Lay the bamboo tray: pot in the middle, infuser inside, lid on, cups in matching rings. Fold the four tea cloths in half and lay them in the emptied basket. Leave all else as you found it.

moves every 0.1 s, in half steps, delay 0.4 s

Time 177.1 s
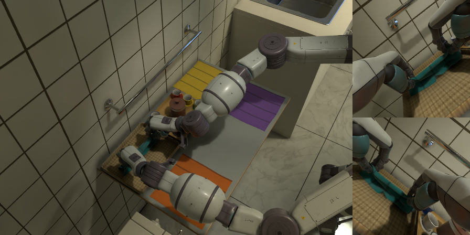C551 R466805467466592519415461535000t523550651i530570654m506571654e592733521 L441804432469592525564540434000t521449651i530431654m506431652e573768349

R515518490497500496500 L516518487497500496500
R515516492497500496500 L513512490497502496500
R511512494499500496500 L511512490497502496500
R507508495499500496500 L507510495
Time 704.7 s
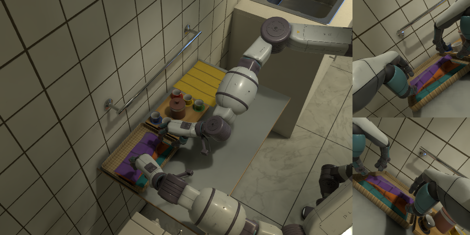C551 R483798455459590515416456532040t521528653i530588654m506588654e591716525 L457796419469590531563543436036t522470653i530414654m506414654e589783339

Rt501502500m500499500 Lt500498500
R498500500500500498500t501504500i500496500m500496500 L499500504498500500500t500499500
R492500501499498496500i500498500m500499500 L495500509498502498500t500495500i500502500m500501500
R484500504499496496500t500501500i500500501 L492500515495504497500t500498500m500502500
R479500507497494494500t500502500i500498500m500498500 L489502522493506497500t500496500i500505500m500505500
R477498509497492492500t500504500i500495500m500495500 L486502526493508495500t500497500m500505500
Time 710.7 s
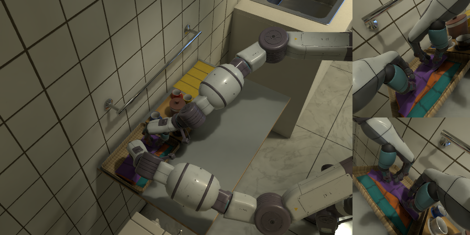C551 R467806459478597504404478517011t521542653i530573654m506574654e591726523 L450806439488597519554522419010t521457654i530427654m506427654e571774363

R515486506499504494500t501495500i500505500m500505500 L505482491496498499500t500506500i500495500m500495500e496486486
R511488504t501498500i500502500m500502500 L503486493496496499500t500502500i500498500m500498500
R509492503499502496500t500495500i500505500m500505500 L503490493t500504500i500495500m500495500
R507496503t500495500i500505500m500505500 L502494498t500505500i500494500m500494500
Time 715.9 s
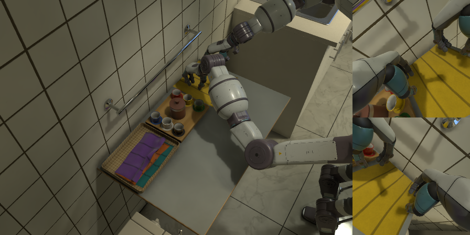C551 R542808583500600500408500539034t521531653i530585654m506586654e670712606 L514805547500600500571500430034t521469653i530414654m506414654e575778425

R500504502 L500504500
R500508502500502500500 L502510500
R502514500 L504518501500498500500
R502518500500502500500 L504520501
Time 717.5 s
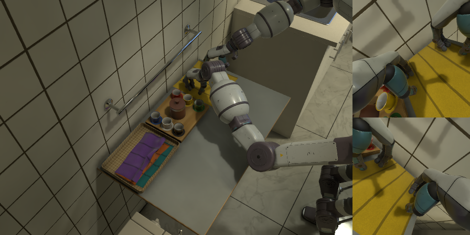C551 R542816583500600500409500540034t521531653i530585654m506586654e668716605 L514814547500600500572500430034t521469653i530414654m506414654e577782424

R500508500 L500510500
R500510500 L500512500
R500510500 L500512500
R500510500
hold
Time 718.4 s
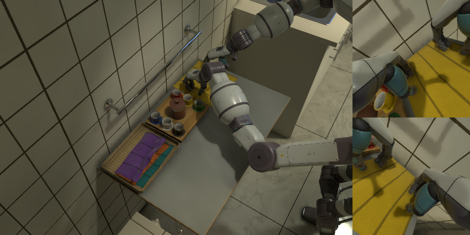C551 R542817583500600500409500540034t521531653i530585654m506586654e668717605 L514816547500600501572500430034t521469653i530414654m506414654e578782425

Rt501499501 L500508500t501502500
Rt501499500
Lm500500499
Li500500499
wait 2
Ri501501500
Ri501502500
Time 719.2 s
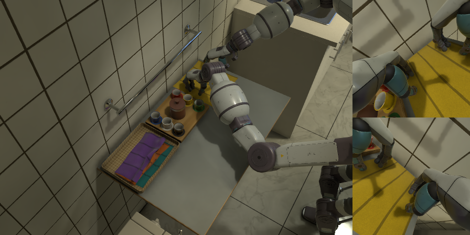C551 R542817583499600500409500540034t521530653i530585655m506586654e668717605 L514816547500600501572501430034t521470653i530415655m506415654e578782424

hold
L500508502
Rt501501500i500499500m500499500 Lt501500500m500501500
R500508500t500503500i500498500 Lt501498500
Rt501507499i500495499m500498500 L498508502t501493499i500503500m500502500
Rt501512497i500492498m500497499 Lt501489498i500506499m500503499
R498508500t501513497m500497499 Lt501488498i500507499m500503499
Ri499495499m500497499 Lt501491498m500503499
L500510500t500495499i500506499m500503500
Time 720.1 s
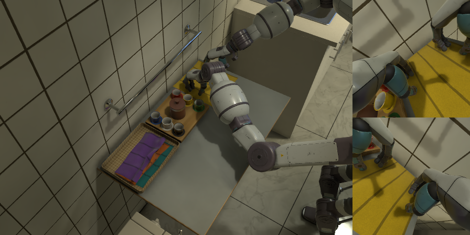C551 R542817583500600500409500540034t521531653i530585655m506585654e668717605 L514816547500600500572500430034t521469653i530415654m506415654e578782425

R500506500 L502510498498500498500t500498500
R500500500t500502500i500499500m500499500 L500500500500500500500t499510503i500499501m500499502
Ri500498500 Lm500498501
Rm500498500
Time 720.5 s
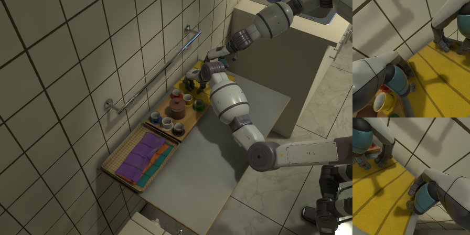C551 R542818583500600500409500540018t522541651i530577653m506582653e668717605 L514816548500600501572501430020t522458651i530418654m506418653e578782425

Rt500502500i500498500m500498500 Li500498500
Rm500498500 Lt500504500i500499500
Rt500500501 Lt500503500i500501500m500501500
R500504500t500498501i500501501 L500504500
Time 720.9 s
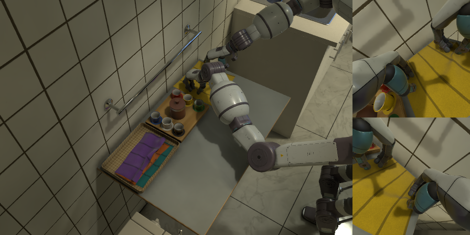C551 R541817583500600500409500540014t522544651i529576653m506581653e668717605 L514816548499600501572501430023t522462653i530419654m506419654e578782425

R500506500t499494502i500504501m500501501 L500506500498500498500t500499500
R500508500t499491501i501506501m500502501 L500508500t500494499i500503499
Rt499491501i501507501m500502501 Lt500491498i500505498m500502499
R500510500t499490502i501506502 Lt500501500i500501500m500501500
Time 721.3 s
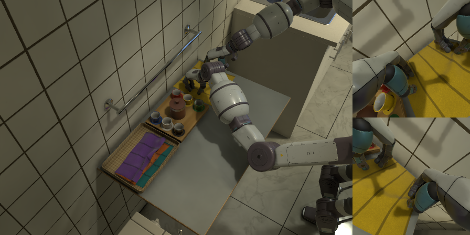C551 R541817583500600500409500540011t522545651i529574653m506579653e668717605 L514816548500600501572501430027t522466653i530418655m506418654e578782425

Rt499490502i500506502m500502501 L500510500i500501500
R500502500t499490502i500506502 L498502500500500500500i500500501
Rt500491502i500507502
R498504502t500494501i500506501
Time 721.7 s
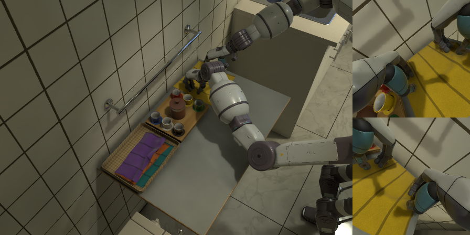C551 R541817583500600500409500540017t522541652i530577653m506580654e667718605 L514816548500600501572500430020t522460652i530419654m506419654e578782425

Rt500496501 L500502500
Rt500497501
Rm500499500
Rt500498501 Li500499500
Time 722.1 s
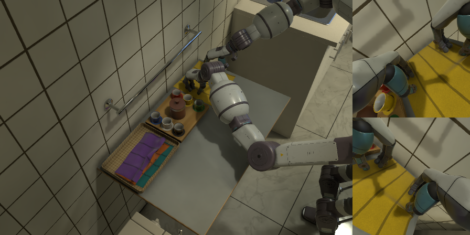C551 R541817583500600500409500540027t521533653i530581655m506581655e668717605 L514816548500600501572501430025t522465653i530420655m506419654e578782425

Rt500497500m500501500 L498504500t500501500i500498500m500499500
R500508500m500501500 L498506500
Rt500498500 L500508500500500500500i500497500
R500510500500500502500i500501500 L500510500
L500512500500500500500t500501501
Rt501499500
Rt501502500i500497500m500498500 L498510500t500500501i500500501m500502500
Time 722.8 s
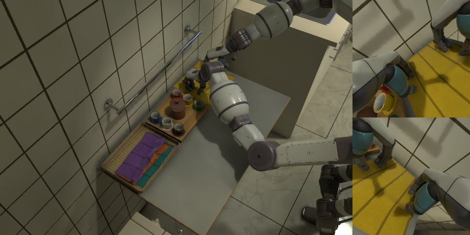C551 R541817583500600500409500540029t521533654i530583655m506582655e667717605 L514816548500600501572501430026t521465653i530420654m506419654e578782425

R498512502t501504499i500497499 Lt500499500i500501500m500501500
Rt501508498i500494498m500497499 L496512503t501494499i500504499m500503499
R498510502t502513497i500492498m500496498 L496512503500500502500t501489497i500508498m500504499
Lt501488497m500504499
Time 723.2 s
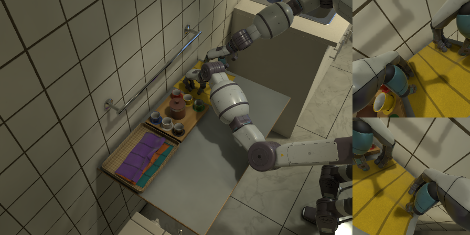C551 R541817583499600500408499540029t521533653i530583655m506582655e668718605 L514816548500600501572501430026t521464653i530418654m506418654e578782425

R495508505
R495508505t501506499m500499500 L494508503t501492498m500502499
R496508503i500499500m500499500 L496508503t501494499i500501500
R496510503 L496508503i500501500m500501500
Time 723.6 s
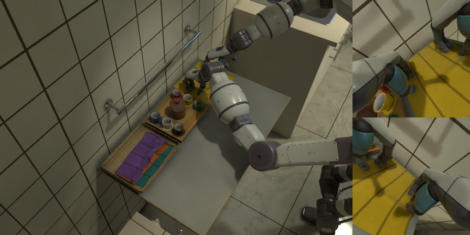C551 R541817582499600500408499540020t521537652i530577653m506579654e668718605 L514816548499600501572501430022t521464653i530422654m506421654e578782425

Rt500505499i500499500m500498500 L496510503t500497500i500501500
Ri500499500 Lm500502501
R497510505 Lt500496499i500502500m500502500
Rt500506499i500498500m500498500 L496512503i500502500m500502500
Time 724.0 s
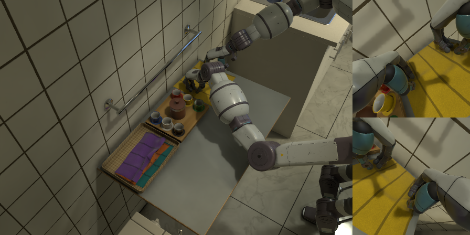C551 R541818583499600500408499540010t522544651i530573653m506576653e667718605 L514816548499600501572501430008t522454651i530427653m506424653e578782426

L496512503t500495499i500502500m500502500
Lm500502500
R497512505t501506499i500498500m500498500 Li500502500m500502500
Lt501495499m500503500
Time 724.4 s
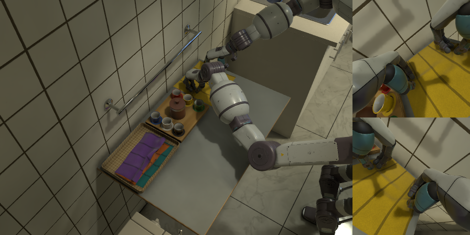C551 R541818583499600500408499540008t522544651i530572653m506575653e667718605 L513816548499600501572502430006t522453651i530428653m506425653e578782426

Rm500498500 L496512501502500500500
Rt500507498i500498499m500497499 Lt500495499i500502500
Rt500508498 Lt500496499i500502499m500503499
Rm500498500
R497512505 Li500502499
Lt500497499m500502500
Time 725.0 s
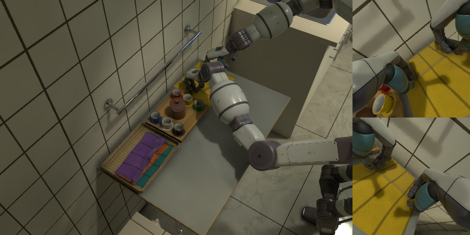C551 R541817583499600500408499540005t522545652i530569653m506573653e667718605 L513816549499600502572502430001t523450651i530430653m506427653e578782426

hold
Ri500499500
R496510503i500500501m500499500 L496510501t500498500i500501500
R496506503t500504499 L496504501t500499500
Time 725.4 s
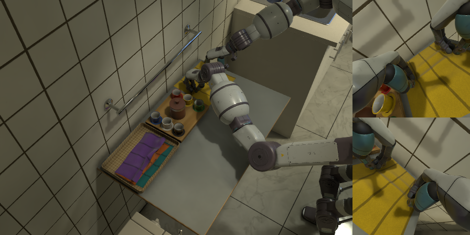C551 R541817583499600499408499540001t522547652i530568652m506571653e667718605 L513816549499600502571503430000t523449651i530431652m506429653e578782425

R497498505 L496498501
R498490502 L496490501
R500482500 L498482500
R502476500 L500476500
R502478500t500501500 L502478500t499508503i500497502m500497502
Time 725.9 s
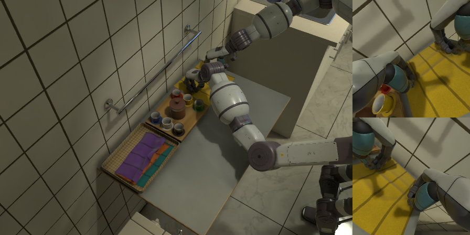C551 R540818583499600500408499540000t522550651i530567653m506569653e667718605 L513816549499600502572502430000t523449651i530432653m506430653e578782425

R500484500t500498501i500501501m500501501 L502484500
R500492500t500493502i500505501m500504501 L500494500498500500500t499509502i500494502m500495501
Rt499491502i500507501m500505501 Li500496500
R500504500502500500500 L500502500t500502500i500498500m500499500
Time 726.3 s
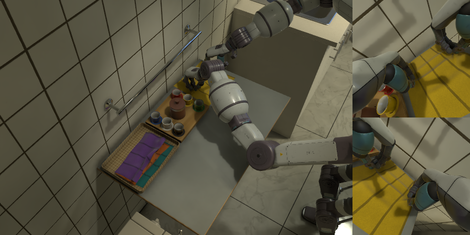C551 R540813583499600500409499540000t522551651i530568653m506569653e668717605 L513812549499600502572502430000t522449651i530432653m506430653e577781426

R500508500t500493501i500506501m500505501 L500504500t500504500i500497500m500497500
R502508498t500497500i500502500m500502500 L500508500t500502500i500498500m500498500
R502508500t500495500i500504500m500505500 L500510500500498498500t500505500i500495500m500495500
R500510500t500498500i500501500m500501500 L500510500t500501500i500499500m500499500
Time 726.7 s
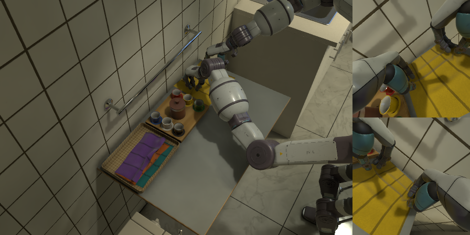C551 R540812583499600500409499540009t521544653i530573654m506574654e669716605 L513811549499600501572502430012t521458653i530426655m506425654e577780426

R500510500t500495500i500504500m500505500 L500510500t500504500i500496500m500496500
R500510500t500498500i500502500m500502500 L500510498t500502500i500498500m500499500
R502510500t500495500i500505500m500505500 L500510498498500500500t500505500i500495500m500495500
R502510500t500498500i500502500m500502500 L500510500t500501500i500499500m500499500
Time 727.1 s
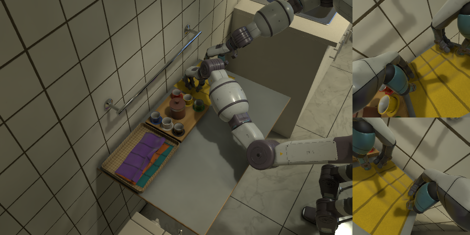C551 R541813583499600501409499540019t521538653i530578654m506578654e668716605 L513812549499600501572501431019t521462653i530422655m506422654e577781426

R502510500t500495500i500505500m500504500 L500508500t501504500i500496500m500496500
R500508500t500498500i500502500m500502500 L500508500t501501500i500499500m500499500
R500506500t500495500i500505500m500505500 L500508498t500505500i500495500m500495500
R500504500t500494500i500506500m500506500 Lt500507500i500493500m500493500
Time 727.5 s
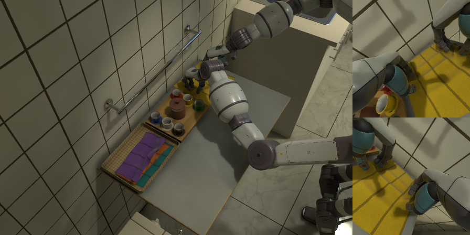C551 R541815583499600501409499540027t521534653i530582654m506582655e668717605 L513814548499600500572501431026t521465653i530419655m506419654e578781426

L500502500
R500502500t501495500 Lt500506500
L500502500t500505500
hold
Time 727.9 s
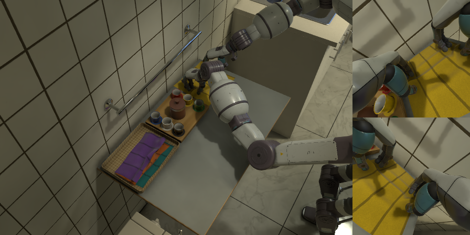C551 R541817583499600501409499540035t521530653i530586654m506586655e668718605 L513816548499600500572501431032t521468653i530416655m506415654e578782426

Rt501497501
Lm500499500
hold
Rt501496500i500501500m500501500 Lt500502500i500498500m500498500
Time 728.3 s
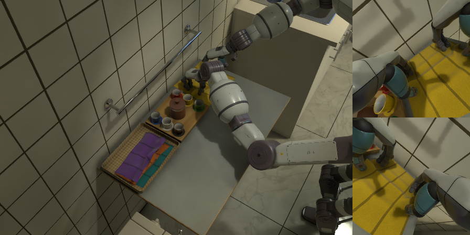C551 R541817583499600501409499540043t521527653i530590654m506590655e668718605 L513816548499600500572501431043t521474653i530410655m506411654e578782426

R500504500500500498500t501495500m500502500 L500504500m501498500
R500506500i500501500 L500506500m501498500
R500506500m500501500
L500508500i500498500
R500508500t500496501 Lt501503500
Rt500495501
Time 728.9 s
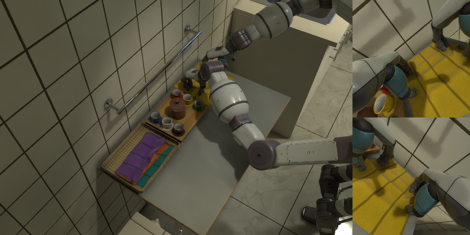C551 R541817583500600501408500540046t522525653i530591654m506591655e667718605 L513816548499600500572501431045t521475653i530410654m506409654e578782426

Li499498501m499499501
Lm499498501
Lt500498500i500501500m499500500
Lt500493499i500503499m500502499
Lt500493500
Rt501494500
Lt500495500i500501500
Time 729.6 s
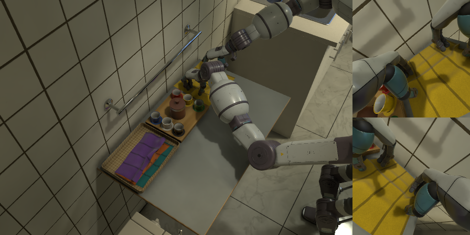C551 R541817583500600501408500540046t521525653i530591654m506592655e667718605 L513816548499600501572501431047t521476653i529409655m506408654e578782426

Rt501495500m500499500 Lt500501500i500498501m500499501
R500508502500500498500t500499500 Lt500498500i500499501
Rt500505500i500497500m500498500 L496508503t500494499i500501500m500501500
Rt501511499i500494499m500496499 Lt501489499i500504500m500502500
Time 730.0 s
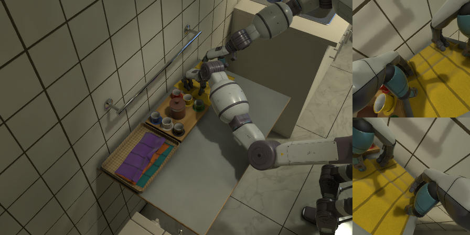C551 R541817583500600501408500540046t521525653i530591654m506592655e667718605 L513816548500600500572500431043t521475653i529412654m506410653e578782426

R500510502t501513498i500492499 L496510503t501485498i500506499m500503500
Rt501511498i500491499m500495499 Li500506499m500503500
Rt500508499i500491499m500496500 L498508500t500490498i500507499m500504499
R500510500 L498508500500500500500t500494499i500507499m500504500
Rt500504500i500491499m500497500 Lt500495499m500504500
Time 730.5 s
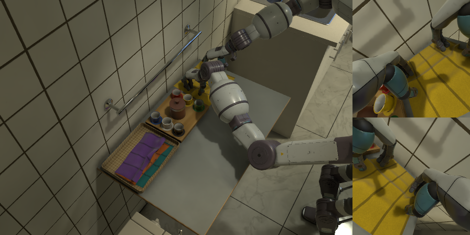C551 R541817583500600501408500540043t522527653i530591654m506590654e667718604 L513816548500600500572500431041t521474653i529413654m506411654e578782427

R502508500t500504500i500491499m500497500 Li500507499m500503500
Rt500504499i500491498m500496499 L500510498t500497500i500506499m500504500
R502510500t500504499i500491498m500496499 Li500504499m500505499
Ri500492499 L500508500t500497500i500503500
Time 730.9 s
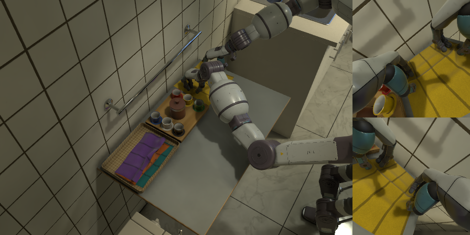C551 R540817583500600501408499540026t522539651i530587654m506585654e667718604 L512816549499600501572501431023t522459651i530417654m506415653e578782427

R500508500m500498500 L500510500t500497499m500505499
Rt500502500 Li500502500m500505500
Rt500502500i499493499m500498501 L500510498500500500500t500497500i500503500m500504500
R502510500t500503500m500498500 Lt500498500m500503500
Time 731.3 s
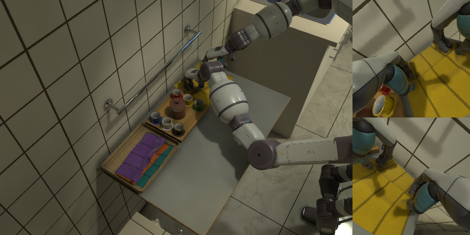C551 R540817583500600501408499540017t523543651i530582653m506581653e667718604 L512816549498600501572502431015t522456651i529424653m506416654e578782427

Ri500492498m500497500 L498508500t500498500i500504500
Rt500503499i500492498 L498510500t500497500i500505499m500503500
R502510500i500492498m500497500
R500508500t500502500 Lt500497500i500504499m500503500
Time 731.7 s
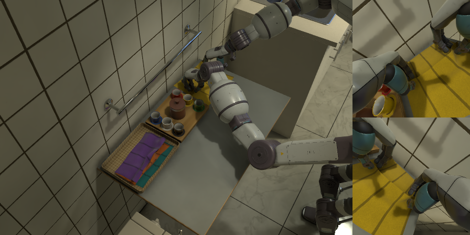C551 R540817584500600501408499540013t523546650i530580654m506579653e666718604 L512816549498600502572502431009t523453650i529425653m506421653e578782427

Ri500494499 L500510500t500497499i500505499
R502510500t500501500 Lm500503499
Rt500502500i500494499m500498500 Lt500497499i500505499
R502508500
